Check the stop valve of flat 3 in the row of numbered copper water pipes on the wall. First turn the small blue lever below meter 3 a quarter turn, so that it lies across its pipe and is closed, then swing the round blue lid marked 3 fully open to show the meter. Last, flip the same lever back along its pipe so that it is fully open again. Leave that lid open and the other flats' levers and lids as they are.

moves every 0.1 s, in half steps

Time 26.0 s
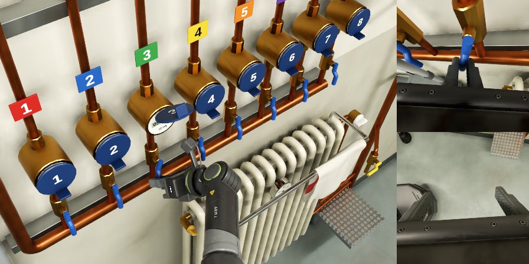C549 R727837426457587524560508580110e743815345 L480744421431560541568534565012e520707325

L533500516525500468500
L533496516524500470500
L533494519523500472500
L533492516519500477500
L529490514514502483500
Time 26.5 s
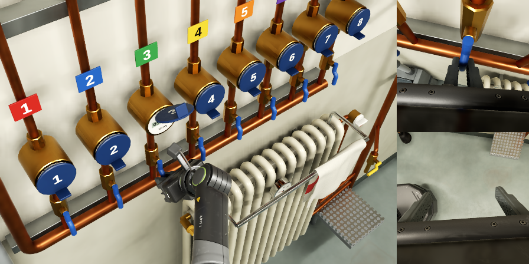C549 R726837426457587524560508580110e743815345 L484745424448567552570500571012e516712322

L526490512
L524490511507504493522
L516490505
L508492498
L508492498
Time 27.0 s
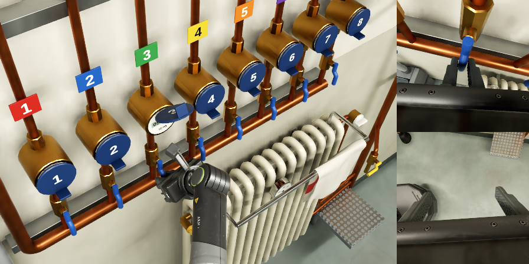C549 R728837426457587524560508580110e744815345 L484744424449568554571497571023e514714322

L502496494
L493500488
R493494496 L491500487
L495500490
R502500497
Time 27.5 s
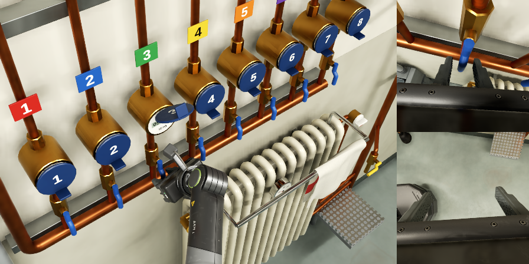C549 R726837426457587524559508580110e743815345 L483744424451568555571494570035e511720321

R505502496 L504498493
L506498494
R505498496 L505500496
hold
L503498492
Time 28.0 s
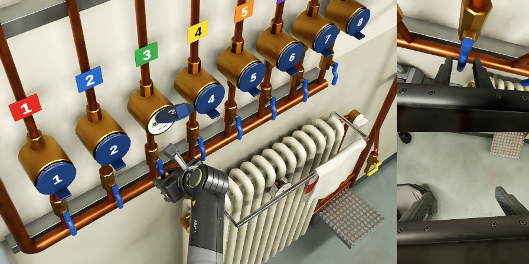C549 R727837426457587524560508580110e743815345 L484744424451568555571495570035e512719321

L504496490
L510490485
L518482476498498499518
L534470458496492495500
L549464441491486492540
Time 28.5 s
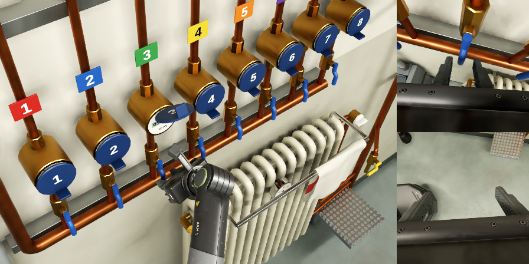C549 R727837426457587524560508580110e743815345 L488740420451569553569494572035e510721320

L564466429488484490540
L572472425488482490540
L570482428489484488540
L564488434489484488540
L547494449491488492535
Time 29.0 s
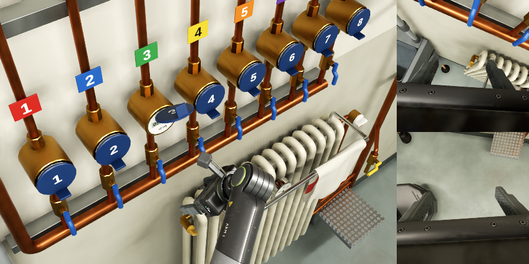C549 R727837426457587524560508580110e743815345 L506733403451579537557496582089e514712314

L530496467493492496500
L515498484
L505500492498500499500
hold
hold
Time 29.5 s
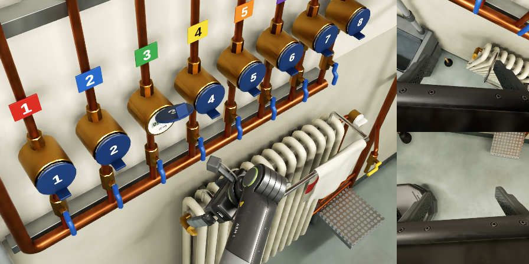C549 R727837426457587524560508580110e743815345 L510733399452581533554498584110e516709313

hold
hold
hold
L502500497
hold
hold
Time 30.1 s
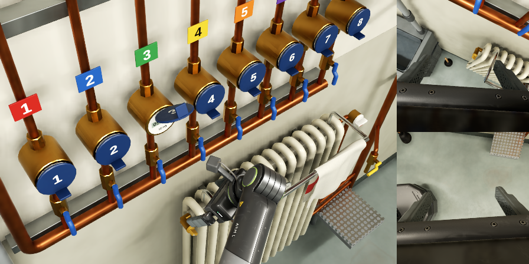C549 R727837426457587524560508580110e743815345 L510733399452581533554498584110e516709313

hold
hold
hold
hold
hold
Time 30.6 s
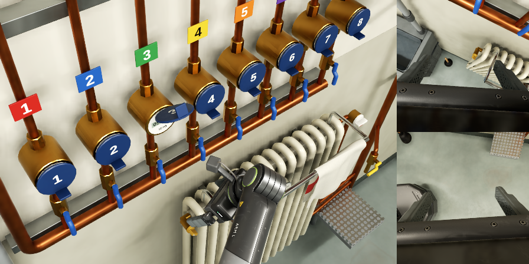C549 R727837426457587524560508580110e743815345 L510733399452581533554498584110e516709313

hold
hold
hold
hold
hold
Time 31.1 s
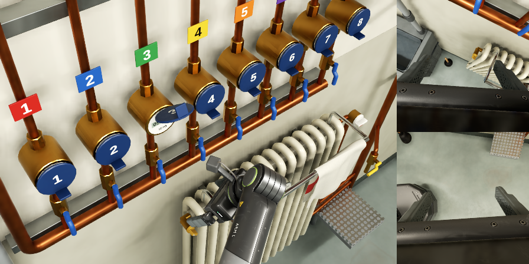C549 R727837426457587524560508580110e743815345 L510733399452581533554498584110e516709313

done
